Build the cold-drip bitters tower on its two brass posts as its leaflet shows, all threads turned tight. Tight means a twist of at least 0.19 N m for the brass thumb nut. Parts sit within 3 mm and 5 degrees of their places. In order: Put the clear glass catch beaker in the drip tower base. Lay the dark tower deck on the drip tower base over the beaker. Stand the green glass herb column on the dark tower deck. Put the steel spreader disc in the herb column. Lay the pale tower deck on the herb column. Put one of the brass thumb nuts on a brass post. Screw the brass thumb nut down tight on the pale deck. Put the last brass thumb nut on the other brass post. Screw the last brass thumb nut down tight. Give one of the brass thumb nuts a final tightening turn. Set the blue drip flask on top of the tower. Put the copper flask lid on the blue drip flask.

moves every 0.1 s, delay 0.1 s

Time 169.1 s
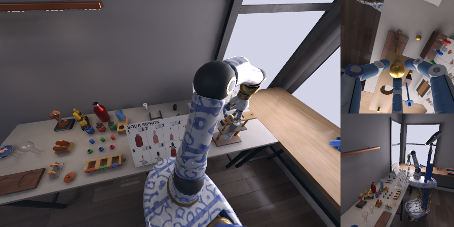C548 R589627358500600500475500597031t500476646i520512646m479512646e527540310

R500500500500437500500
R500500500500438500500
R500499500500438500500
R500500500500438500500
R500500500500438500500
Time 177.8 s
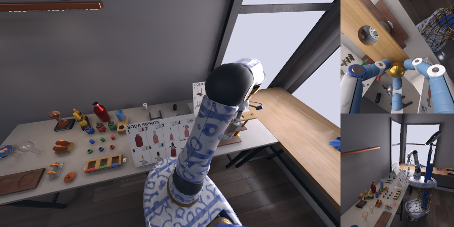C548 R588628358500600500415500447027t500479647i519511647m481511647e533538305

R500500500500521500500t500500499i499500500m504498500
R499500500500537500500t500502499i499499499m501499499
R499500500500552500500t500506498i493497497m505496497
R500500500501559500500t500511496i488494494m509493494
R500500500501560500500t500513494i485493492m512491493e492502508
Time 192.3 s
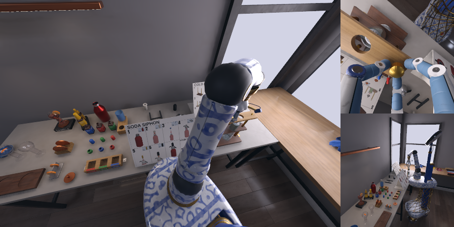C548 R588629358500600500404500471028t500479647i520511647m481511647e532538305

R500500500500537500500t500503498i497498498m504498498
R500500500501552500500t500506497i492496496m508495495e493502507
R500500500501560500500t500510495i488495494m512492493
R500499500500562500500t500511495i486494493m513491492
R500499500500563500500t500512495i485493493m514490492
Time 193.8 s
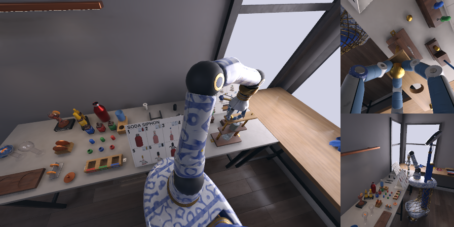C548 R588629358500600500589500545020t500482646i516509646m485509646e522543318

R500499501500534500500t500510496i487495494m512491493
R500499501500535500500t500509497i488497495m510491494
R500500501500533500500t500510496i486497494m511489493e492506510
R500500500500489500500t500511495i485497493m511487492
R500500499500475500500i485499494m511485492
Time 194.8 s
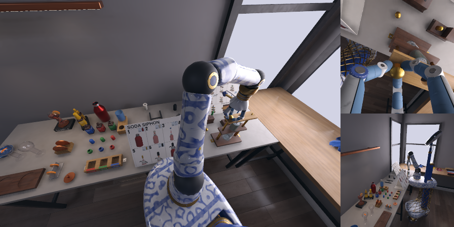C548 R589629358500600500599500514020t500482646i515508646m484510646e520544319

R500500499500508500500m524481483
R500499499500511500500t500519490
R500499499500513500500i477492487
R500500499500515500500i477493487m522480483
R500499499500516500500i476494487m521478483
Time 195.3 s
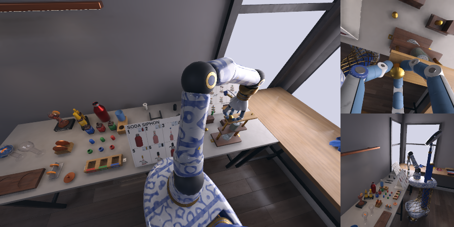C548 R588629358500600500600500497019t500482646i516506645m485511646e519545321

R500499499500516500500i475496487
R500500499500516500500
R500499499500516500500i475497487m519476483
R500499499500512500500
R500500499500508500500i474499487
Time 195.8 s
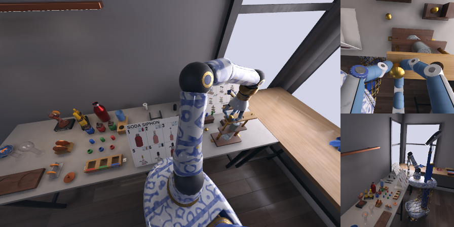C548 R589629358500600500596500472019t500482646i516505645m486512646e518546323

R500499499500506500500m520475482
R500499499500506500500
R500500500500506500500m522480483
R500500500500506500500
R500499500500506500500i476493486m522481483
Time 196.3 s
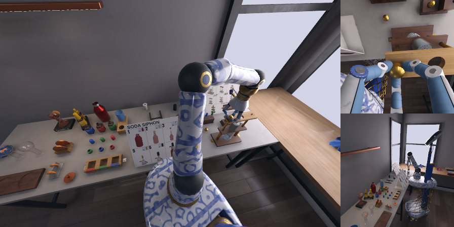C548 R589629358500600500592500461019t500483646i514510645m484507646e518546324

R500499500500506500500
R500500500500506499500
R500500500500506499500
R500499500500506500500
R500500500500498500500i476492486m522482483
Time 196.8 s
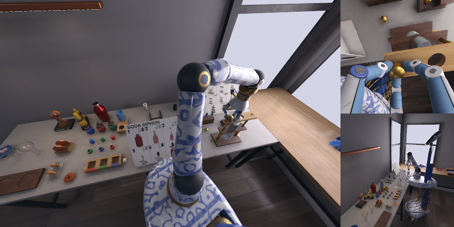C548 R589629358500600500588500453019t500483646i515510645m484507646e517547324

R500500500500496500500
hold
hold
hold
R500500500500503500500
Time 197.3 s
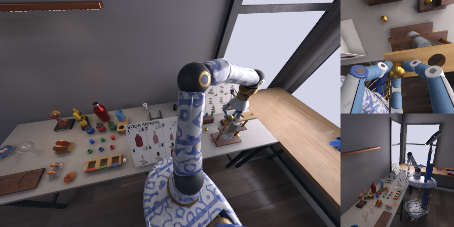C548 R589629358500600500589500455019t500483646i515510645m484507646e517546324

R500500500500505500500i477491487m523483484
R500500500500508500500
R500500500500511500500
R500500500500514500500
R500500500500514500500
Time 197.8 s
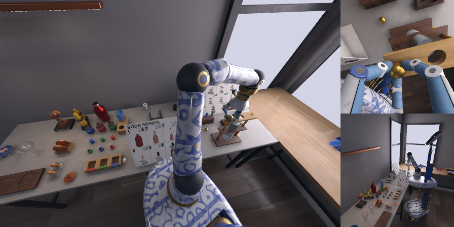C548 R589629358500600500583500445019t500483646i516508646m485509646e517547325

R500500501500511500500
R500500501500508500500
R500500500500498500500i474495486m520479483
hold
hold
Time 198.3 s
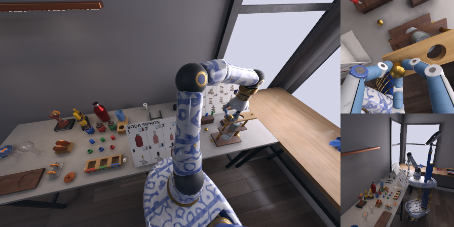C548 R588629358500600500578500437019t500483646i517507646m486510646e516548326

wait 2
Rt500513494i484494492m515488490
Rt500503499i496499499m503496499
Rt500499500i500501500m499500500
Rt500499500i500501500m498500500
Rt500498500i501501500m498500500
Rt500498500i501502500m498500500
Rt500494500i505504500m494503500
Rt500494500i505504500m494503500
Ri503503500m495502500
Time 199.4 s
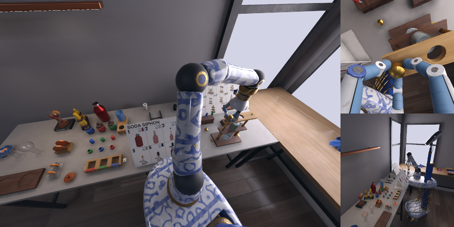C548 R588629358500600500578500437028t500478647i520510646m482512646e516548326

Ri501502500
hold
Rm499500500
hold
hold
R500488500t500496500i504502500m496502500
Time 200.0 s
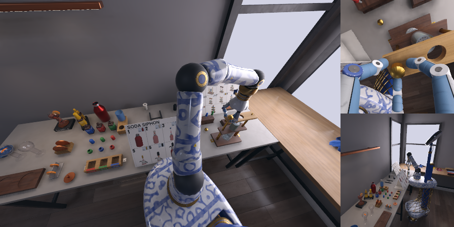C548 R588629358500600500578500437037t500473647i523513646m477514646e516548326

R500476500500499500500t500493500i506504500m494503500
R497469504500493500500
R494471508499485500500t500496500
R490478514498475500500
R487486518498468499500
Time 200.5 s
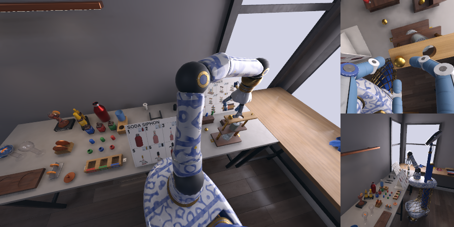C548 R587617360500600499586499450051t500466647i529517646m471517646e516545322

R486495520498464499500
R485500520498462500500
R485507520498462501500
R486514519498462500500
R486522519499462500500e498504506
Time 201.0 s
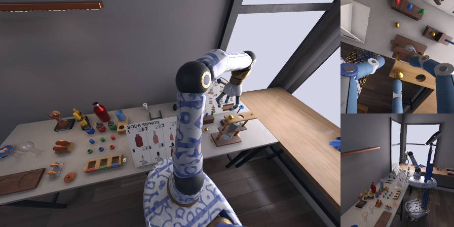C548 R579616370503600496599498513051t500466647i529517646m471517646e516544320

R486528518499462501500
R487535516499462501500
R489540514499462500500
R491543511499462500500
R494545508498462501500
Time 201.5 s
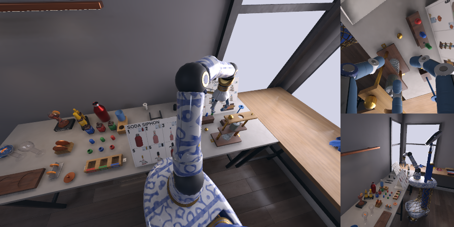C548 R573636379505600496563500578051t500466647i529517646m471517646e516547325

R497549505498461501500
R498551504498461501500
R499553502498462501500
R500555501498463501500
R501555500499466501500
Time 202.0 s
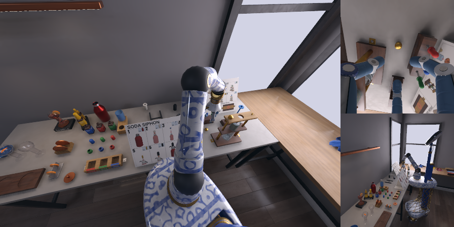C548 R572663380506600495500505600051t500466647i529517646m471517646e523555334

R501552499499471501500
R501541499499481501500
R501529499500491500500e506514512
R501515500
hold
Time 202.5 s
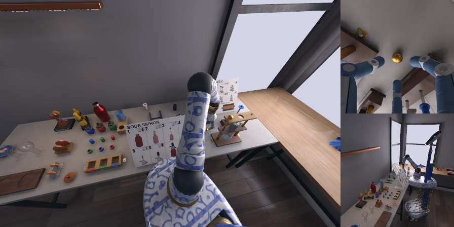C548 R572682380506600496470506595051t500466647i529517646m471517646e528563341

R500500500500500500500
hold
R500501500t500503500i498499500m502499500
R501506499t500505500i496498500m504498500
R501513498t500505500
R501518498t500505500i496498500m504498500
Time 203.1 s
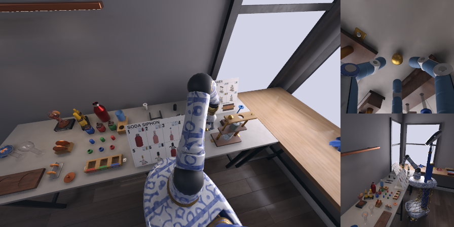C548 R572684380506600496470506595046t500470647i527516646m473515646e529564341

R500518499t500505500i496498500m504498500
R500516499t500505500i496498500m504498500
R501513499t500505500i496497500m504498500
R501510499t500505500i496497500m504498500
R501507500t500505500i496497500m504498500
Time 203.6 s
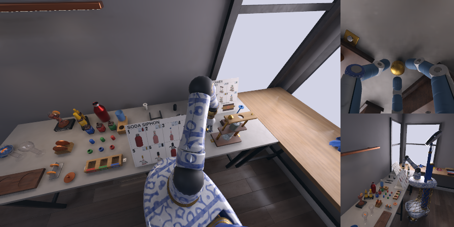C548 R573693379506600496470506595030t500478647i521512647m479512646e531569345

R500504500t500505500i496498500m504497500
Rt500505500i496498500m504497500
Rt500501500i496498500m504497500
Rt500501500i500499500m501500500
Rt500504498i496497498m504498498
Rt500508496i492495495m508495495
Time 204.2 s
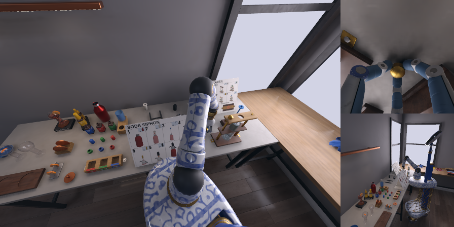C548 R573694379506600496470506595022t500482647i517510647m483510647e532569345

Rt500510495i489494494m511494494
Rt500509496
R500498500
R500492500i490494495
R500483501500499500500
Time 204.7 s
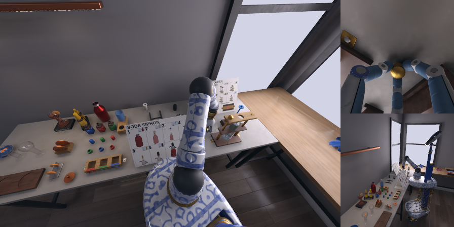C548 R573693379506600496470506595020t500483646i517510646m484509646e531569344

R502468503500496500500
R505456505500493500500
R508445509500488500500
R511439512499484500500
R514437511498481500500
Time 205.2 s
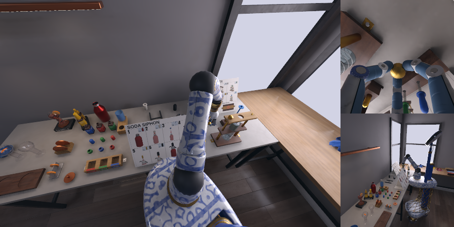C548 R575673382506600497457505590020t500483646i517510646m484509646e530560338

R519436509498478501500e504484482
R524440504498474501500
R530442499498470501500
R537446493498467502500
R542450487498464503500
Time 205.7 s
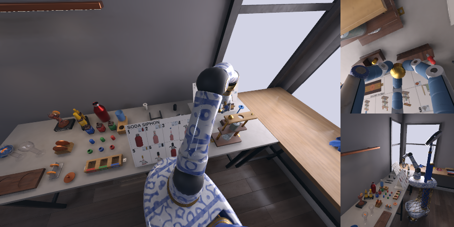C548 R587641385506600497422507562020t500483646i517510646m484510646e533552328

R545454483499462503500
R546459480499462502500
R550464475500461501500m509493495
R550472472502461501500
R546484471503465500500
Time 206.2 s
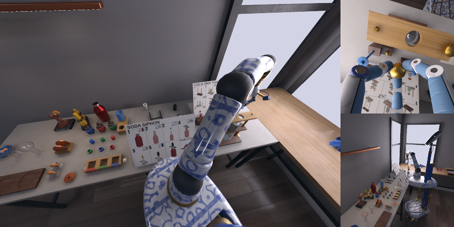C548 R611620374504600499400504498020t500483646i517510646m484509646e548551321

R538497474503471499500
R525510483502481499500
R513517492501490499500
R504513497
hold
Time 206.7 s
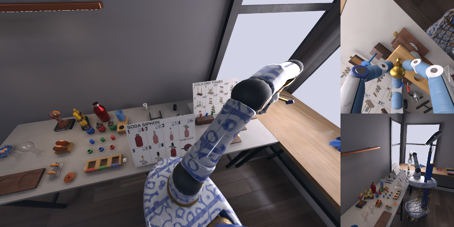C548 R625622365503600505408505462020t500483646i517510646m484509646e558553315

R499500500
hold
hold
R500502501
R500504501
R500505501
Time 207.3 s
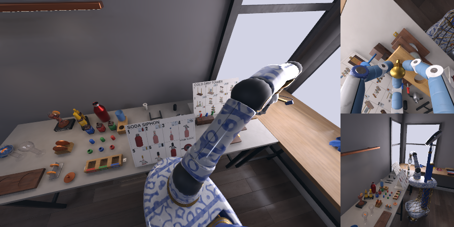C548 R625622366504600505408505462020t500483646i517510646m484509646e558553315

R500505501501500501500
R500505501
R500506500
R500506500
R500505500
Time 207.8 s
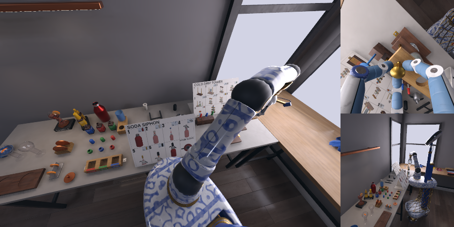C548 R625625366503600506408505462020t500483646i517510646m484509646e558554315

R500505500
R500505500
R500503500
R500500500
hold
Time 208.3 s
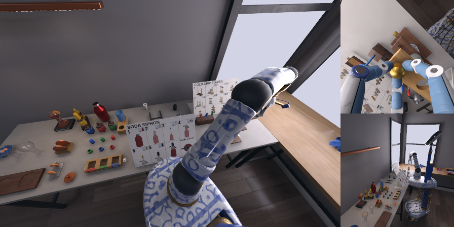C548 R625628366503600506408505462020t500483646i516510646m484509646e558554315

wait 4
R500500500500501500500
R500500500499507500500t500510496i488492494m512493494
R500500500499516500500m513493494
R500500500499527501500
R500500500499536501500i487493494
R500500500499546501500t500510495m512492493
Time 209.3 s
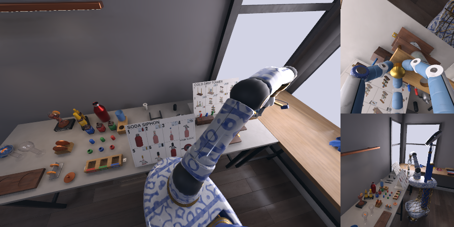C548 R625628366503600503401504489020t500483646i517509646m485510646e557555317

R499500500500554501500
R499500500500558501500
R499500500500559501500m511491494
R499500500500558501500
R499499500501558501500
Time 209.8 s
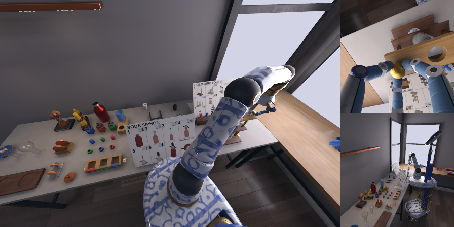C548 R625628366503600500428503569020t500483646i517509646m485509646e556557322

R499499501501559501500
R499500501502559501500
R499500501502559501500
R500499501502559501500e495506510
R500500501501559500500
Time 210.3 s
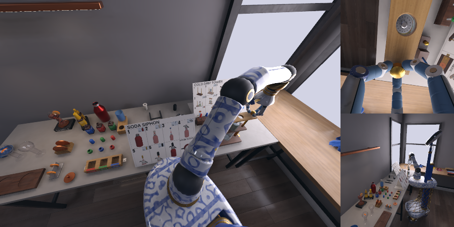C548 R625628366501600499524501597020t500483646i517509646m484509646e554559326

R500500501500559500500
R500500501500558500500i487495494
R500500501501559499500
R500500500501558499500
R500500500501558500500
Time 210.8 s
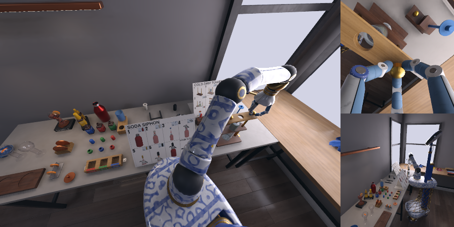C548 R625628366500600500596500527020t500483646i516509646m484508646e552562331

R500500500500558500500
R500500500500559499500
R500500500500559499500e496509510
R500500500501559500500
R500500500500558500500
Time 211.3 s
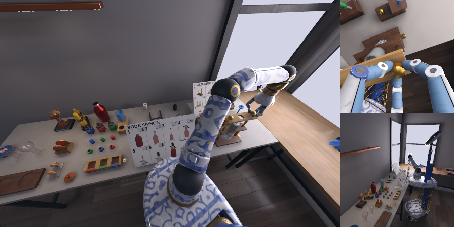C548 R625628366500600500564500423020t500483646i516510646m484509646e550566336

R500500500500559500500
R500500500500558499500
R500500499500558499500i487493493e496509509
R500500499500558500500
R500500500500555500500
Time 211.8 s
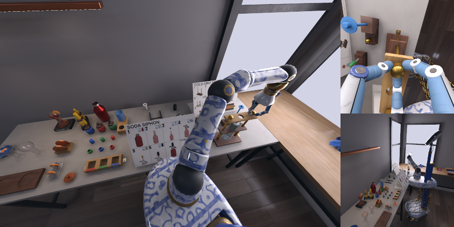C548 R625627366500600500475500403020t500483646i517509646m484509646e549570339

R499500499500535500500
R499500499500514500500
hold
hold
R499500500500494500500t500508497i490496495m508494496
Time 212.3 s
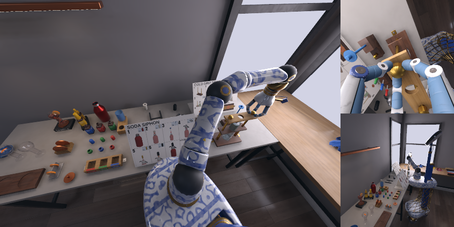C548 R625628366500600500429500429020t500483646i517509646m484509646e548572340

R499500500500485500500t500503499i496498499m503498499
R499500499499466500500t500499500i501500500m500501500
R500500499499448500500t500499500i501500500m499501500e501494496
R500500500500438500500t500499500i502501500m499501500
R500500500500437500500t500498500i502501500m498502500
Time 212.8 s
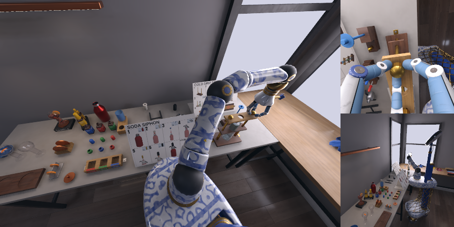C548 R625628366500600500477500403024t500480647i518510647m482509646e549569339

R500499499500438500500t500497499i503501499m498502499
R500500500499438501500i502501500m498502500e503495493
R500500500500438500500t500498500
R500500500500437500500i500501500
R500499500500438500500i500501500
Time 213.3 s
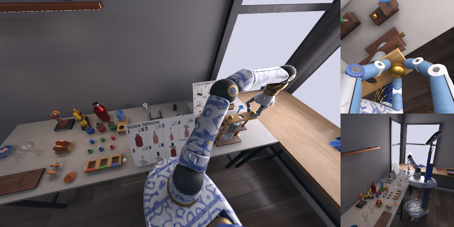C548 R625628366500600500578500437030t500477646i521511647m480511646e550565334

R500499500499438500500t500499500
R500499500499438500500m499501500
R500499500500437501500
R500500500500438501500e505496493
R500500500500438500500
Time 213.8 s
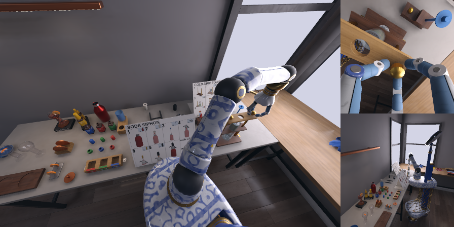C548 R625628366500600500595500532032t500476646i521512646m480512646e552562330

R500500500499438500500
R500499500499438500500
R500500500499437500500
R500499500500438500500
R500499500500438500500
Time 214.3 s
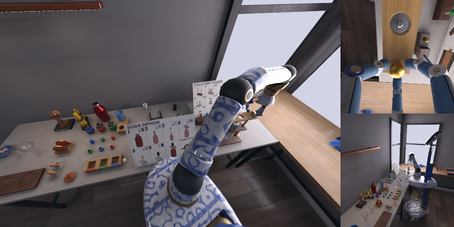C548 R625628366500600499513500599032t500476646i521512646m479512646e554559326

R500500500500438501500
R500500500499437500500
R500500500499438500500
R499500500500438500500e504498494
R500500500500438500500
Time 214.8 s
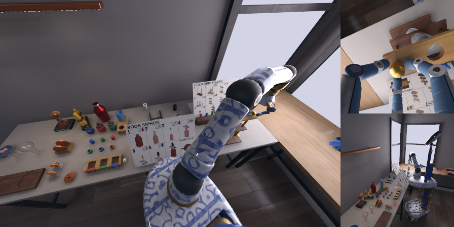C548 R625628366500600499411500545032t500476646i521512646m479512646e558558320

R500499500500438500500
R500499500500442500500
R500500500500462500500
R500500500500486500500
hold
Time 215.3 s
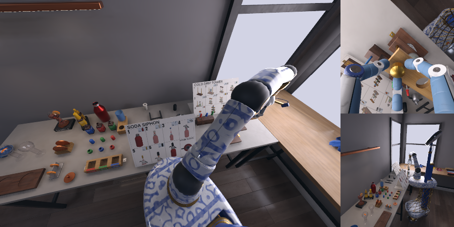C548 R625628366500600500409500459032t500476646i521512646m479512646e560557317

hold
R500499500500503500500t500502500i498499500m502499500
R500499500500507500500t500504500i496498500m504498500
R500500500500513500500t500504500
R500500500500521500500t500504500i496498500m504497500
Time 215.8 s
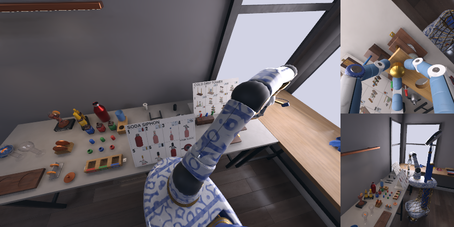C548 R625628366500600500406500465027t500479646i518511647m481511646e560557318

R499500500500537500500t500504500i499500500m504497500
R499500500500552500500t500505500m504497500
R500500500500560500500t500503499i495497498m504497498
R500500499500561500500t500507496i489494495m508495495
R499500499500560500500t500511494i485491492m512492492
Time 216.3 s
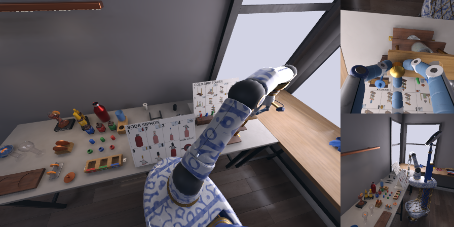C548 R625628366500600500410500543022t500481647i517510647m485510647e558558321

R499500500500561500500t500510495
R500500500500561500500i487492493e492504510
R500499500501561499500
R499499500501561499500
R499500500500560500500
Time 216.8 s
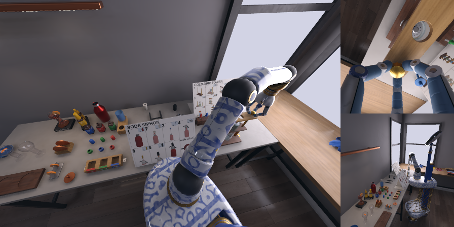C548 R625628366501600500497500600020t500482646i516509646m485509646e554559325

R499500500500561501500
R499499500501561500500
R499500500501562500500
R499500500500561500500e494507511
R499500500500561500500
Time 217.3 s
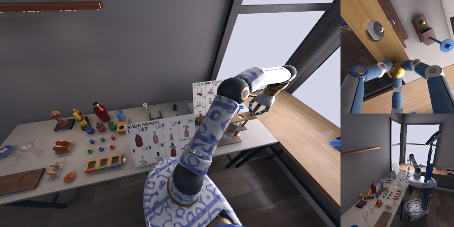C548 R625628366500600500581500558020t500482646i516509646m485509646e553561329

R499500500500561499500
R499500500500562500500
R499500500500561500500
R500500500500561500500
R499500500500561499500e495509510
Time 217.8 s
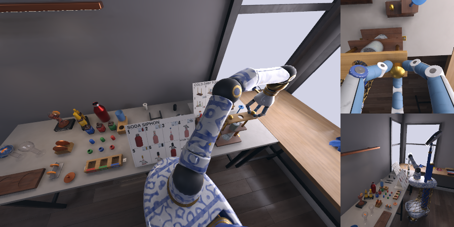C548 R625628366500600500583500445020t500482646i516509646m485509646e550565335

R499500500500561499500
R499500500501561499500
R500500500501560500500
R500500500500561500500
R500500500500562500500e498511510
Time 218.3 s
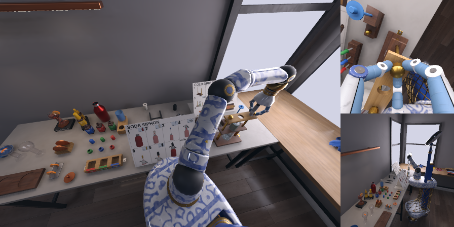C548 R625628366500600500490500400020t500482646i516509646m485509646e549569339

R499500500500558500500
R499500500500536500500
R500500500500514500500
hold
Ri487492493m510493494
